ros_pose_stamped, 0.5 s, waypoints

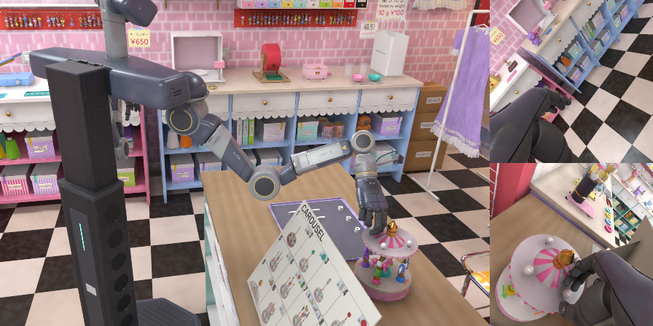R 230 -746 173, 0 0 -100, -76 -65 0, 21, tips 15 29 124, 24 65 125, 7 65 125, -10 40 66, -22 39 59. L 411 368 218, 0 0 -100, -92 -39 1, 96, tips 15 12 123, 21 -106 124, 4 -106 125, -13 -107 122, -28 -104 102. Base. Camera -817 -964 858, 76 47 -44, 54 -84 3
right_pose: {position: {x: 0.2296, y: -0.7462, z: 0.1730}, orientation: {x: 0.908, y: -0.420, z: 0.000, w: 0.001}}
right_gripper: {position: 0.0212}
right_thumb: {thumb_x: 0.0149, thumb_y: 0.0285, thumb_z: 0.1242}
right_index: {index_x: 0.0236, index_y: 0.0648, index_z: 0.1254}
right_middle: {middle_x: 0.0067, middle_y: 0.0647, middle_z: 0.1251}
right_ring: {ring_x: -0.0101, ring_y: 0.0401, ring_z: 0.0662}
right_little: {little_x: -0.0215, little_y: 0.0393, little_z: 0.0594}
left_pose: {position: {x: 0.4105, y: 0.3681, z: 0.2185}, orientation: {x: 0.834, y: -0.551, z: -0.001, w: 0.003}}
left_gripper: {position: 0.0960}
left_thumb: {thumb_x: 0.0150, thumb_y: 0.0120, thumb_z: 0.1231}
left_index: {index_x: 0.0211, index_y: -0.1057, index_z: 0.1242}
left_middle: {middle_x: 0.0040, middle_y: -0.1062, middle_z: 0.1253}
left_ring: {ring_x: -0.0126, ring_y: -0.1069, ring_z: 0.1215}
left_little: {little_x: -0.0282, little_y: -0.1044, little_z: 0.1022}
base: {forward: 0.0000, left: 0.0000, turn_left: 0.000}

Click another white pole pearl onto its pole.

right_pose: {position: {x: 0.2297, y: -0.7461, z: 0.1727}, orientation: {x: 0.908, y: -0.419, z: 0.000, w: 0.001}}
right_gripper: {position: 0.0086}
right_thumb: {thumb_x: 0.0149, thumb_y: 0.0352, thumb_z: 0.1243}
right_index: {index_x: 0.0236, index_y: 0.0575, index_z: 0.1255}
right_middle: {middle_x: 0.0067, middle_y: 0.0574, middle_z: 0.1251}
right_ring: {ring_x: -0.0102, ring_y: 0.0401, ring_z: 0.0664}
right_little: {little_x: -0.0212, little_y: 0.0399, little_z: 0.0592}
left_pose: {position: {x: 0.4106, y: 0.3681, z: 0.2184}, orientation: {x: 0.834, y: -0.551, z: 0.000, w: 0.004}}
base: {forward: -0.0001, left: -0.0001, turn_left: 0.000}
